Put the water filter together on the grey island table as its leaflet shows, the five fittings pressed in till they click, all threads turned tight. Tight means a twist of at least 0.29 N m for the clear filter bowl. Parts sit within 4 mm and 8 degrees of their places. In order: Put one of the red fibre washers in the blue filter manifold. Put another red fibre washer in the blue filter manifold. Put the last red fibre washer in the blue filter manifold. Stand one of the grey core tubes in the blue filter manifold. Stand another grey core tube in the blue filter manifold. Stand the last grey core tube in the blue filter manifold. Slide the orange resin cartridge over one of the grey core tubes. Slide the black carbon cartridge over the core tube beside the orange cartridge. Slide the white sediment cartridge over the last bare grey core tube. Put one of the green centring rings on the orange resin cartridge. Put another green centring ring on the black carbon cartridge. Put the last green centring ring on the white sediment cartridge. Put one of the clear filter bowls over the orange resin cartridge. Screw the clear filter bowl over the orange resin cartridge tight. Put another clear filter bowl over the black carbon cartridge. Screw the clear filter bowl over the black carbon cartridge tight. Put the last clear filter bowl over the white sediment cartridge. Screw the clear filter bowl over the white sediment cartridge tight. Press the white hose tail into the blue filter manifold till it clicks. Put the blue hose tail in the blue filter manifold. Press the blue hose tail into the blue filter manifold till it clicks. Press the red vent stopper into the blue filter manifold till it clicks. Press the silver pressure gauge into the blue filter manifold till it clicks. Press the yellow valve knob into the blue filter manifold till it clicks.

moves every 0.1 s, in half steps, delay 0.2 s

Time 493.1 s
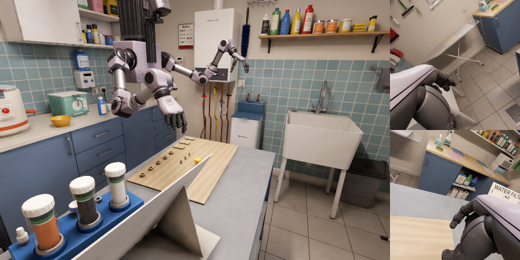C519 R483566443510599509560502420023t515520624i523573626m505543574r489540566l473538560e407558502 L583518646500600500410500544096t515512623i526395624m505394625r484394622l460398603e516535666

R508504510499496502500
R518514524497492503500
R534534545497486503500
R546554559494482504500
R552572568493480506500
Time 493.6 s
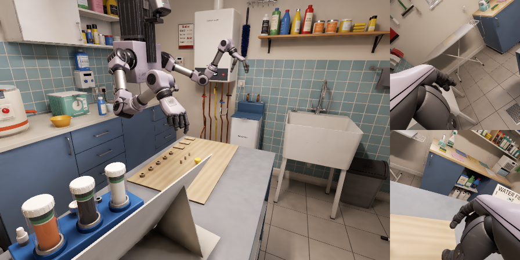C519 R485568446508599508563501422023t515520624i523573626m505543574r489540566l473538560e409559504 L583518646500600500410500544096t515512623i526395624m505394625r484394622l460398603e515535666

R552580568492480507500
R549582565493480506500
R547584561494480504500
R538586551494484504500
R530584540495488502500
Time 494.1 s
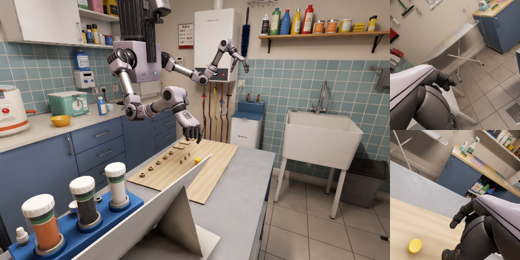C519 R498587463502600503576500435023t515520624i523573626m505543574r489540566l473538560e419569521 L583518646500600500410500544096t515512623i526395624m505394625r484394622l460398603e516535666

R516566523
R505542509498496499500
R502520501
R500506500500500500500
hold
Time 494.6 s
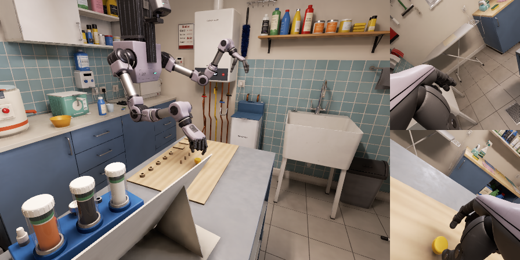C519 R504604470501600500581500442023t515520624i523573626m505543574r489540566l473538560e421573532 L583518646500600500410500544096t515512623i526395624m505394625r484394622l460398603e516535666

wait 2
R498506499
R498516499
R498530499
R500538500
R500536500
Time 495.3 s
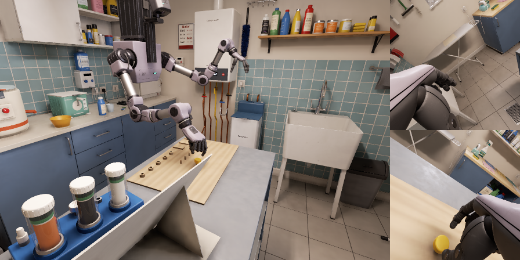C519 R503606470501600500581500441023t515520624i523573626m505543574r489540566l473538560e420573532 L583518646500600500410500544096t515512623i526395624m505394625r484394622l460398603e516535666

R500528500t500501500i500498500
R500518500t500505500i500495500
R500510500
Rt500504500i500495500
R500502500t500504500i500495500
